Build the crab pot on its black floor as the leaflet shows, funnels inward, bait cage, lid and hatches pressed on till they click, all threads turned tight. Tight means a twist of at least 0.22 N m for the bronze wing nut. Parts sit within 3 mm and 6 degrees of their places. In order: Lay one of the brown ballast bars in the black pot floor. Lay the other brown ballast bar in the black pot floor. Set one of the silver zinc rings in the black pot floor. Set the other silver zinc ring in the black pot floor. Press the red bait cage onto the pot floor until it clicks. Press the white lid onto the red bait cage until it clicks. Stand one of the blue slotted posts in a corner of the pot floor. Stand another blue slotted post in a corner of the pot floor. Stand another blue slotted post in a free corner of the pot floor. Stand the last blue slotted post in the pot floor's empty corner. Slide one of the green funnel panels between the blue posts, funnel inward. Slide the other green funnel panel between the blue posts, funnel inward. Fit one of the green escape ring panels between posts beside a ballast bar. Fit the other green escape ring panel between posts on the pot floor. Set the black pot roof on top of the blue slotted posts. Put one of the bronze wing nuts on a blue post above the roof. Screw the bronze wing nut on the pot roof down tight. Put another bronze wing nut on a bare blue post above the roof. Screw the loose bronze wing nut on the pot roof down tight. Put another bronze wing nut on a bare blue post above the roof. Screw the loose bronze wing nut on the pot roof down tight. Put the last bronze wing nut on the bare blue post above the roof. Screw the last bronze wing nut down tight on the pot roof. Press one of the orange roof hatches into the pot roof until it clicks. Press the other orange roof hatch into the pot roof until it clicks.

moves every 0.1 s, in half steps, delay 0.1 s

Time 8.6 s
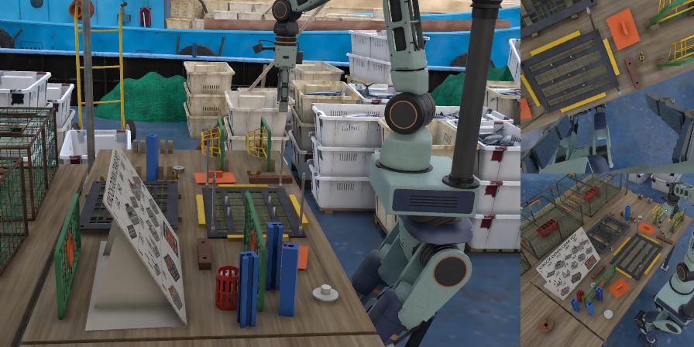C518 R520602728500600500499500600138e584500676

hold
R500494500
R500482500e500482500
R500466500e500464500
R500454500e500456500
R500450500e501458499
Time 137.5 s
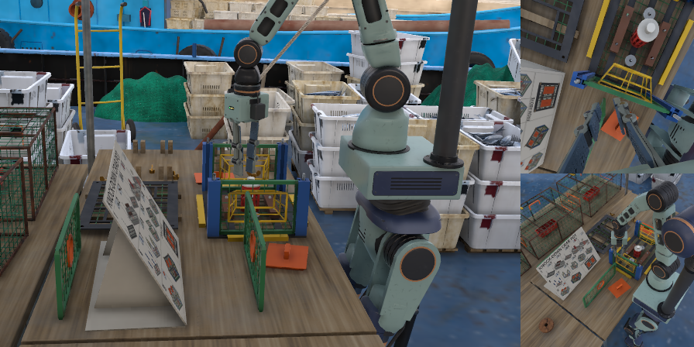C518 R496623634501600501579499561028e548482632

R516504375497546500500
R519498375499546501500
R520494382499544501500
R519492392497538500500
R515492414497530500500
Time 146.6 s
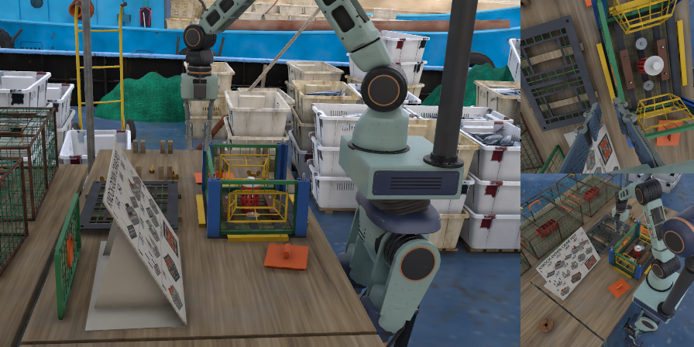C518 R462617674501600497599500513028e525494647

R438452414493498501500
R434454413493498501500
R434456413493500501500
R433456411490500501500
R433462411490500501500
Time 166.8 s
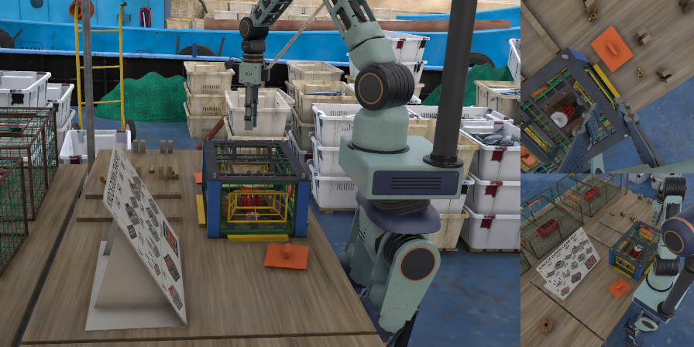C518 R498618741501600499526501597032e538500680

R506580585503512500500
R508584578501508501500
R509586571
R508582561501502501500
R503566545
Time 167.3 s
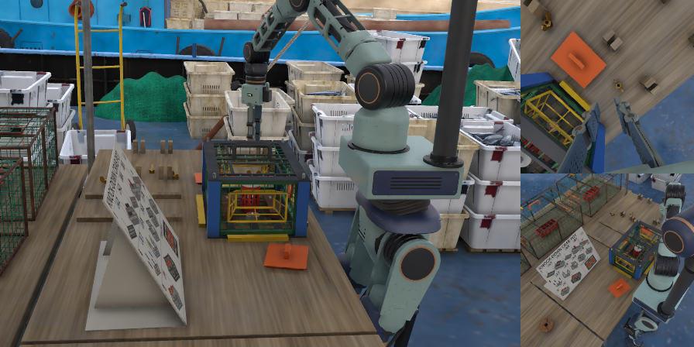C518 R501640764501600499536501593032e533521699

R503548531504502501500
R502528518
hold
hold
hold
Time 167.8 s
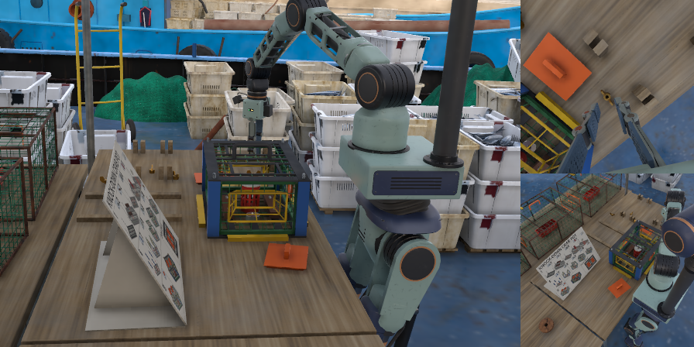C518 R502651771501600500537500593032e532532705

hold
R500520500
R500540500
R500556500
R500558500
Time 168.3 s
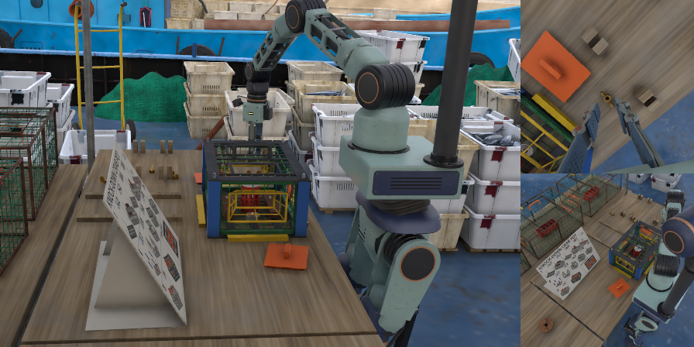C518 R502656771501600500537500593032e531536707

R501550499
R499534499500500500468
R499518501
R500508500
hold
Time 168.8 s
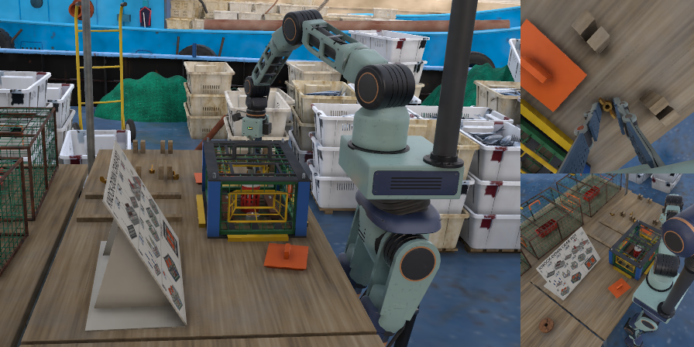C518 R502666771501600500537500593022e531542708

hold
hold
hold
R500480500
R501458496
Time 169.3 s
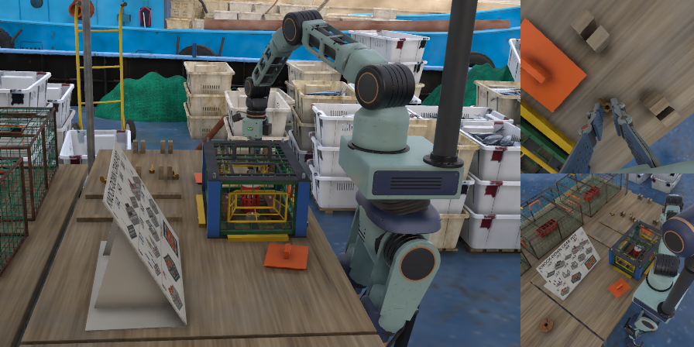C518 R502666771501600500537500593017e531542708

R508434483500498500500
R517418472
R524406462499496499500
R531402452499494499500
R535404445497494500500
